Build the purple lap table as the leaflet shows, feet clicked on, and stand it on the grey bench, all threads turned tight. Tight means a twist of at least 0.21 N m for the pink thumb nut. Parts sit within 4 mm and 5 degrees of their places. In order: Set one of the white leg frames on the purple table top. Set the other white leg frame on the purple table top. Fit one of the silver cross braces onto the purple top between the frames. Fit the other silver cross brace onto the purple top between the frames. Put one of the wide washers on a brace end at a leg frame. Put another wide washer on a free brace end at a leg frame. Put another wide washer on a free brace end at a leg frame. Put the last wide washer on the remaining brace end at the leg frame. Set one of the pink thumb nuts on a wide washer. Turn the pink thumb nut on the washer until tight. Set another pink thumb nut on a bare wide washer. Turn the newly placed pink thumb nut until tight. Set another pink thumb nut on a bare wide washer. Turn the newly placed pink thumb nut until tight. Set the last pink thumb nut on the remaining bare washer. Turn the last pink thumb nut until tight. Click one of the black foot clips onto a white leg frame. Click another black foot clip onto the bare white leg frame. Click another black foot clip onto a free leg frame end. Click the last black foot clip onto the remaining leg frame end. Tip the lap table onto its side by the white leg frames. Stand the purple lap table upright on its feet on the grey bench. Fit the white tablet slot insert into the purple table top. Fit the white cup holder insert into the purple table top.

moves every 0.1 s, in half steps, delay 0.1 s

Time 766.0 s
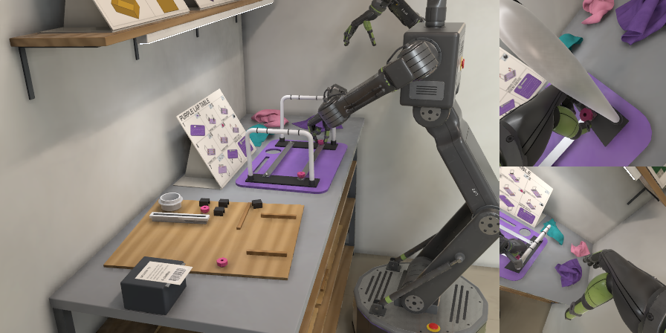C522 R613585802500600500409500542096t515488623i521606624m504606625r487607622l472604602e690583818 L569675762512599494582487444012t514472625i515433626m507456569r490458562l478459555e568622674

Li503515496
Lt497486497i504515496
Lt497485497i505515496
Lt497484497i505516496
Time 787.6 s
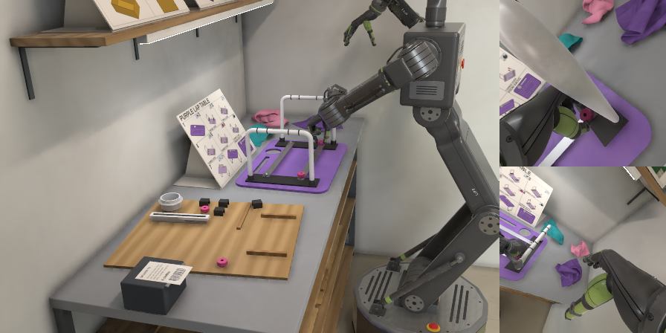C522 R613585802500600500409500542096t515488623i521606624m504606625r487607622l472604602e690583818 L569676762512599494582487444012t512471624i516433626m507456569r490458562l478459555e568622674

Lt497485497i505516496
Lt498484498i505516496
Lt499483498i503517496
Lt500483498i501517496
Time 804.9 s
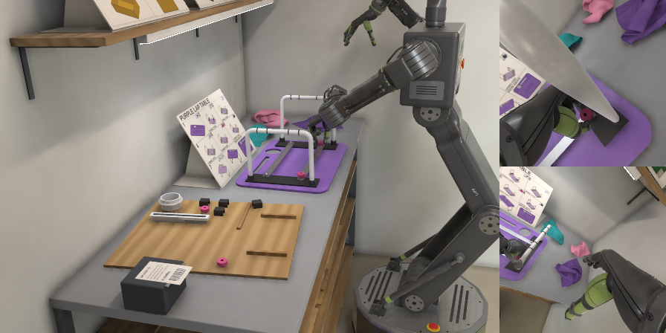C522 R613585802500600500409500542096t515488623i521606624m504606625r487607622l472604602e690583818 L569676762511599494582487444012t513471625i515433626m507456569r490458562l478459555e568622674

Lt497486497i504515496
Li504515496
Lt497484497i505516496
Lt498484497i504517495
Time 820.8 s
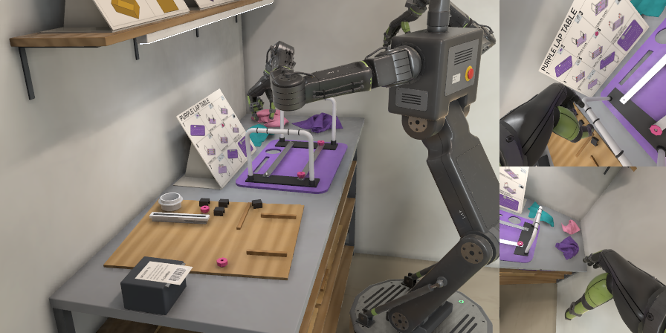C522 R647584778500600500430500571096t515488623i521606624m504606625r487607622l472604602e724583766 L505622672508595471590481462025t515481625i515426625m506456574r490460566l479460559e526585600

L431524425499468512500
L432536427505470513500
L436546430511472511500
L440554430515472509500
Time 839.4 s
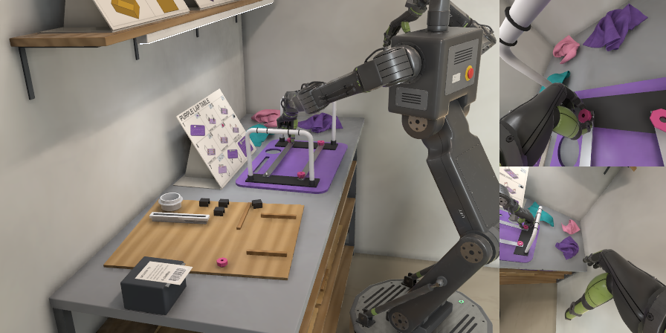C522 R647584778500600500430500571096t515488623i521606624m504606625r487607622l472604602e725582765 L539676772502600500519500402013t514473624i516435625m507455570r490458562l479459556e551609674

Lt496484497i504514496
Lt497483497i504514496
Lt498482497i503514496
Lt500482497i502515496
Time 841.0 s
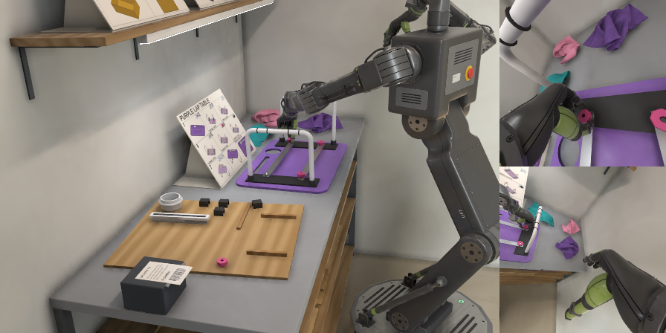C522 R647584778500600500430500571096t515488623i521606624m504606625r487607622l472604602e724582765 L539676772502600500519500402015t515475624i515434625m507455570r490458562l479459556e551609674

Lt498486497i502513497
Lt497486497i503513497
Lt496486497i504513497
Lt497485497i505514496
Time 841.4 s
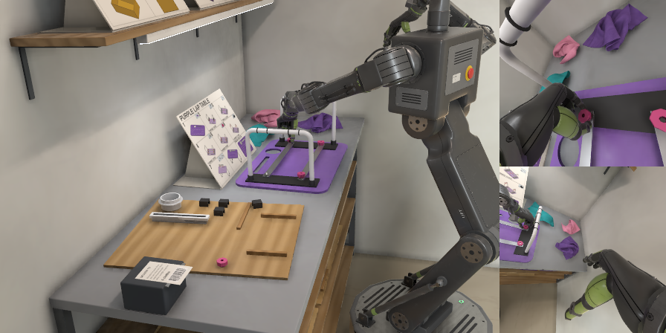C522 R647584778500600500430500571096t515488623i521606624m504606625r487607622l472604602e724582765 L539676772502600500519500402013t512473624i517435625m507455570r490458562l479459556e551609674

Lt497483497i505514496
Lt498482497i504514496
Lt499482498i502514497
Lt501482498i500514497
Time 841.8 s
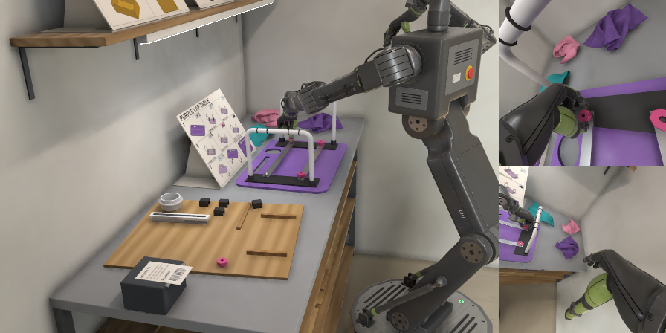C522 R647584778500600500430500571096t515488623i521606624m504606625r487607622l472604602e724582765 L539676772502600500519500402008t504470625i526439625m507455570r490458562l479459556e551609674

Lt502483498
Lt496498500i504499500
Lt495501499i505496500
Lt497503499i503494500
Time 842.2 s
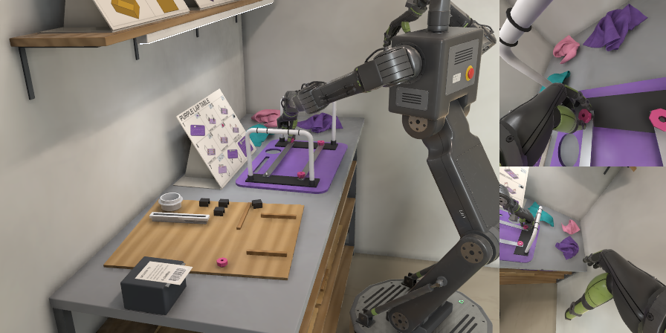C522 R647584778500600500430500571096t515488623i521606624m504606625r487607622l472604602e724582765 L539676772502600500519500402006t499469625i531441625m507455570r490458562l479459556e551609674

Lt503506499i497492500
Lt511508500i489491500
Lt516508500i485493500
Lt513503500i487497500
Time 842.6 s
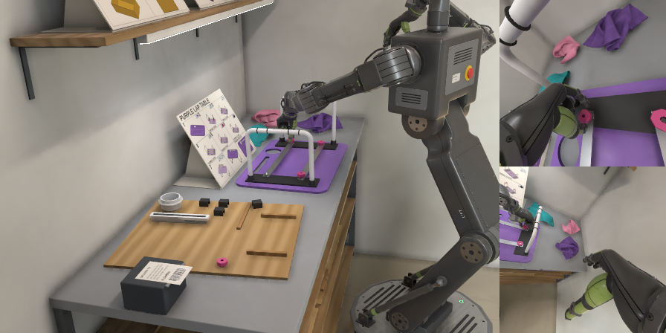C522 R647584778500600500430500571096t515488623i521606624m504606625r487607622l472604602e724582765 L539676772502600500519500402018t508476624i522431625m507455570r490458562l479459556e551609674

Lt507496499i493505499
Lt503488498i498512498
Lt502484497i501516497
Lt498487498i502514497
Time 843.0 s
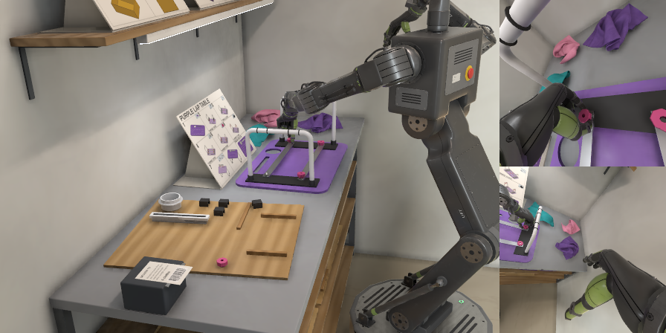C522 R647584778500600500430500571096t515488623i521606624m504606625r487607622l472604602e724582765 L539676772502600500519500402014t515473624i515434625m507455570r490458562l479459556e551609674

Lt498487497i503514496
Lt497486497i504514496
Lt497485497i505514496
Lt497484497i505515496
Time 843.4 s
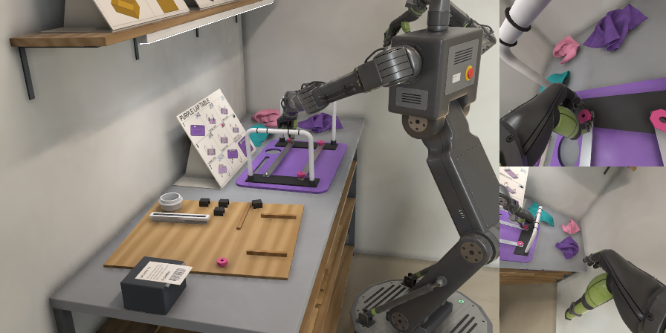C522 R647584778500600500430500571096t515488623i521606624m504606625r487607622l472604602e724582765 L539676772502600500519500402013t511473624i519435625m507455570r490458562l479459556e551609674

Lt497483497i504515496
Lt498483497i502515496
Lt500483498i500515496
L500498498t503483498i499514496
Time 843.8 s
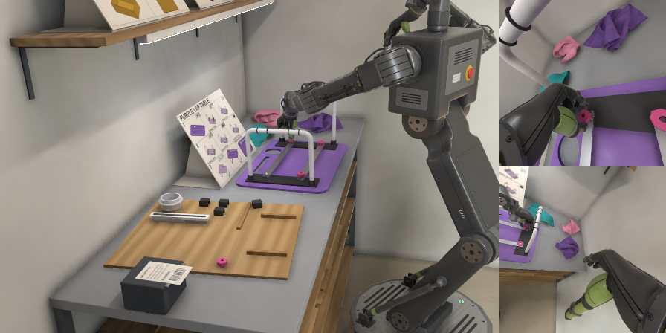C522 R647584778500600500430500571096t515488623i521606624m504606625r487607622l472604602e724582765 L539676772502600500519500402006t502469624i526440625m507455570r490458562l479459556e551609674

Lt497498500i504501500
Lt496501500i505497500
Lt496502500i504496500
Lt501505500i500494500
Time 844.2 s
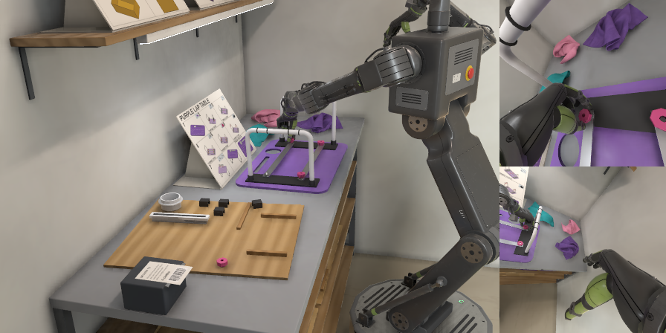C522 R647585778500600500430500571096t515488623i521606624m504606625r487607622l472604602e724582765 L539676772502600500519500402007t497469625i532439625m507455570r490458562l479459556e551609675

Lt508507500i492492500
Lt515508500i486492500
Lt515506500i485494500
Lt511500499i491501500
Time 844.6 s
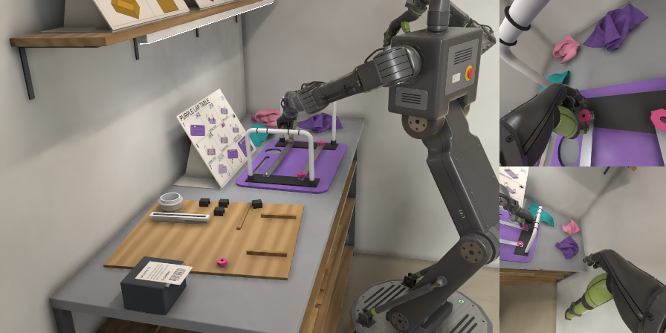C522 R647584778500600500430500571096t515488623i521606624m504606625r487607622l472604602e724582765 L539676772502600500519500402019t511477625i519430625m507455570r490458562l479459556e551609675

Lt505491498i497509498
Lt502485497i501516497
Lt498486497i502515497
hold
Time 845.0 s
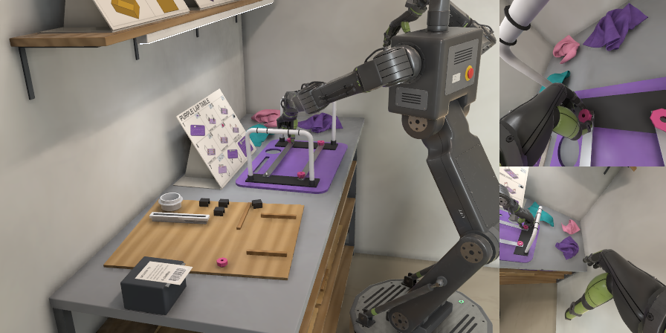C522 R647584778500600500430500571096t515488623i521606624m504606625r487607622l472604602e724582765 L539676772502600500519500402013t515473624i516435625m507455570r490458562l479459556e551609675

Lt497487497i503513496
Lt497486497i504513496
Lt497485497i505514496
Lt497484497i504514496
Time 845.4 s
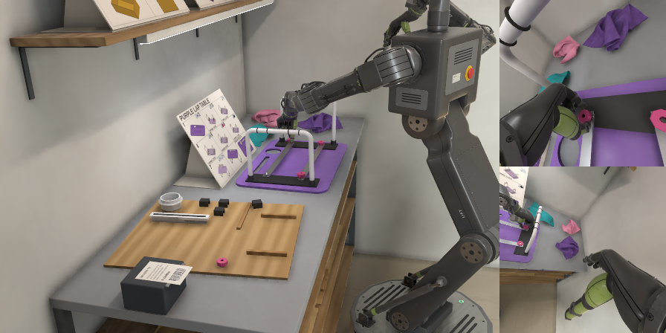C522 R647584778500600500430500571096t515488623i521606624m504606625r487607622l472604602e724582765 L539676772502600500519500402012t510473624i520436625m507455570r490458562l479459556e551609675

Lt498483497i503514496
Lt500482498i501514496
Li500514496
Lt496496500i503501500
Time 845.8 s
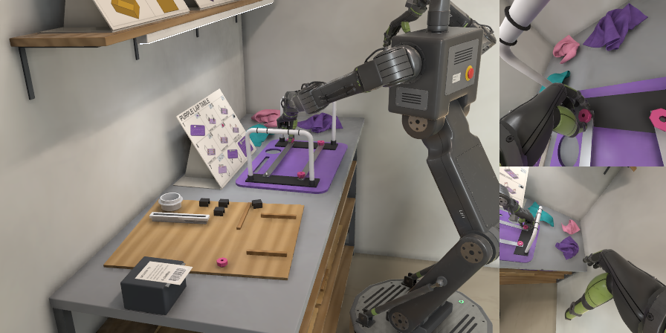C522 R647584778500600500430500571096t515488623i521606624m504606625r487607622l472604602e724582765 L539676772502600500519500402005t502469625i528441625m507455570r490458562l479459556e551609674

Lt496499500i504498501
Lt495501500i504496501
Lt499503500i502495500
Lt505506500i495493500
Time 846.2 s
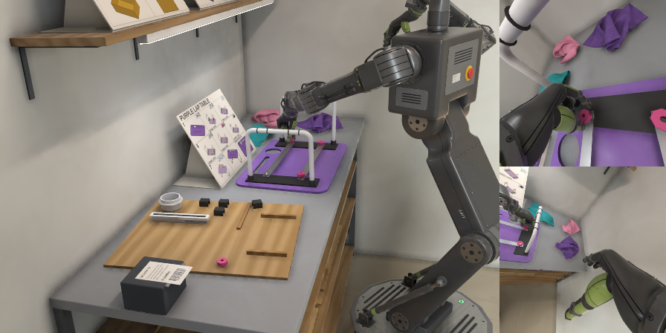C522 R647585778500600500430500571096t515488623i521606624m504606625r487607622l472604602e724582765 L539676773502600500519500402008t497469625i532438626m507455570r490458562l479459556e551609675

Lt513508500i488492500
Lt516507500i485493500
Lt513503500i489498500
Lt507495499i495506499
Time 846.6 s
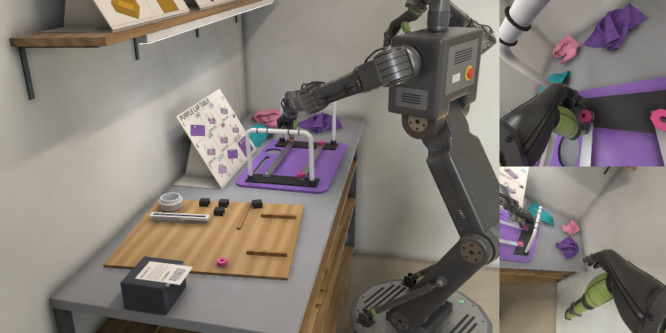C522 R647584778500600500430500571096t515488623i521606624m504606625r487607622l472604602e724582765 L539676772502600500519500402019t513477625i517430626m507455570r490458562l479459556e551609675

Lt503487498i499513498
Lt502484497i501516497
Lt498487497i502513497
Lt498487496
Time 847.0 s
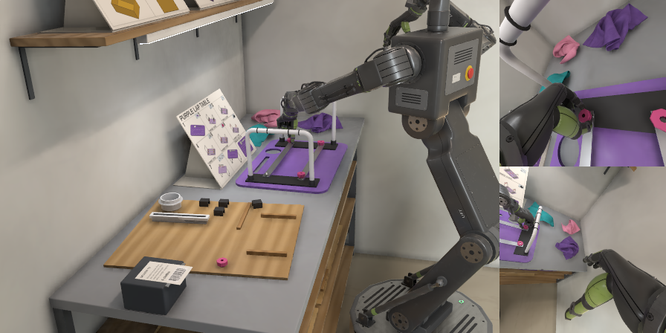C522 R647584778500600500430500571096t515488623i521606624m504606625r487607622l472604602e724582765 L539676772502600500519500402013t514473625i516435626m507455570r490458562l479459556e551609675

Lt497486497i504513496
Lt496485497i504514496
Lt496484497i505514496
Lt497483497i504514496
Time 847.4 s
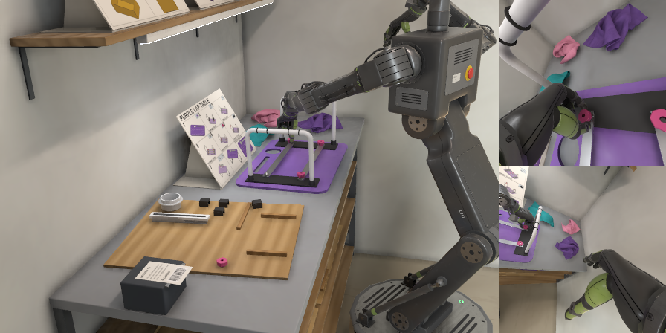C522 R647584778500600500430500571096t515488623i521606624m504606625r487607622l472604602e724582765 L539676772502600500519500402011t508472625i521437625m507455570r490458562l479459556e551609675

Lt499482497i503514496
L500498498t501482498i501514496
Li499514496
Lt496498500i503499501
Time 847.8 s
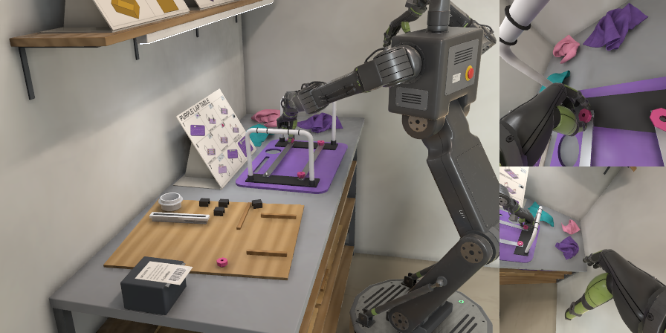C522 R647584778500600500430500571096t515488623i521606624m504606625r487607622l472604602e724582765 L539676772502600500519500402004t501468625i529442625m507455570r490458562l479459556e551609674

Lt495501500i504496501
Lt497502500i503494501
Lt502504500i498493500
Lt510507500i491492500
